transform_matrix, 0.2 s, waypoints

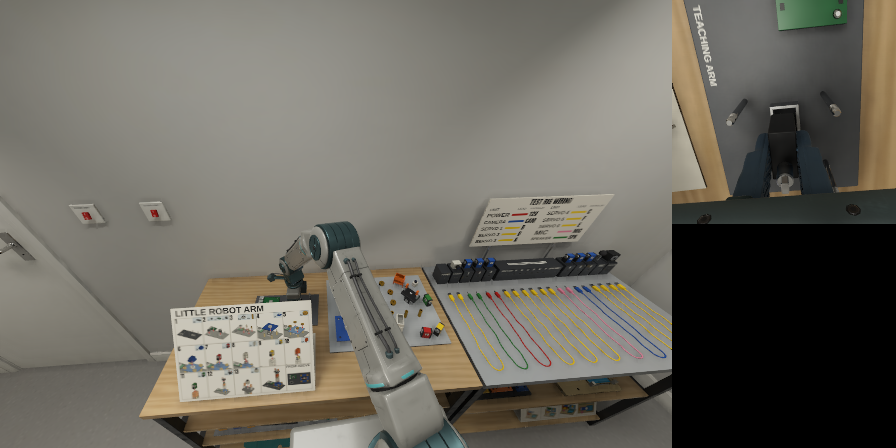R 605 226 59, -1 0 -100, 99 -11 -1, 19. Base. Camera 11 139 858, 81 -10 -57, -12 -99 0
matrix: 0.105 0.994 -0.009 0.605 0.994 -0.105 0.000 0.226 -0.001 -0.008 -1.000 0.059; gripper: 0.019
base: 0.000 0.000 0.000

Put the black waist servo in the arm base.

matrix: 0.096 0.995 -0.001 0.607 0.995 -0.096 -0.010 0.225 -0.010 0.000 -1.000 0.049; gripper: 0.000
